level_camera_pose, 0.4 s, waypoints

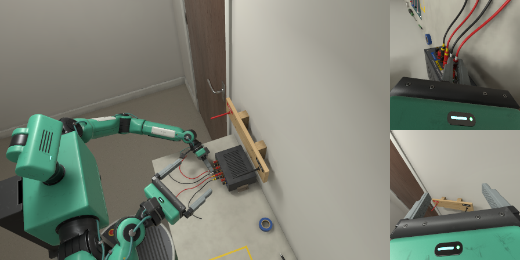R -78 706 351, 72 9 69, 69 10 -72, 110. L -50 1355 720, 50 52 -69, -17 84 52, 9. Base. Camera 1409, -8 81 58, 100 10 0
R480677338572509569569510428110 L487839430550552431483584552009 B500500500

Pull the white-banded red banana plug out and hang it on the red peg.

R482677336572504569569503428110 L478832430555550433472587541000
